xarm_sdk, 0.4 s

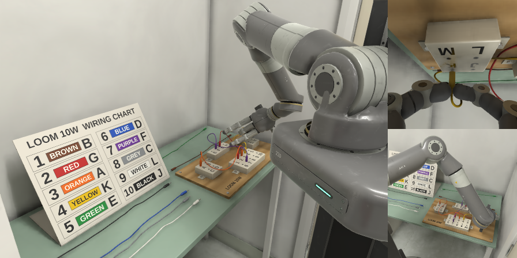R -95 -675 64, 35 -66 -67, 89 45 2, 1, tips 0 -14 158, 30 117 163, 0 11 160, -30 120 161. Base. Camera 464 377 562, -27 -88 -38, -96 29 1
arm.set_servo_cartesian([-95.4, -675.2, 64.4, 178.7, 47.8, 116.1])
arm.set_gripper_position(7)
arm.move_thumb(0.0, -13.8, 157.9)
arm.move_index(30.3, 117.4, 163.3)
arm.move_middle(0.0, 10.7, 160.0)
arm.move_ring(-30.3, 120.5, 160.6)
base.move(0.0, 0.0, 0.0)

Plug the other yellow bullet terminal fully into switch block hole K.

arm.set_servo_cartesian([-94.7, -676.8, 58.3, 178.6, 47.8, 116.1])
arm.set_gripper_position(0)
arm.move_thumb(0.0, 5.3, 145.0)
arm.move_index(30.3, 107.7, 170.3)
arm.move_middle(0.0, -18.3, 138.1)
arm.move_ring(-30.3, 108.2, 169.4)
base.move(0.1, 0.0, 0.0)
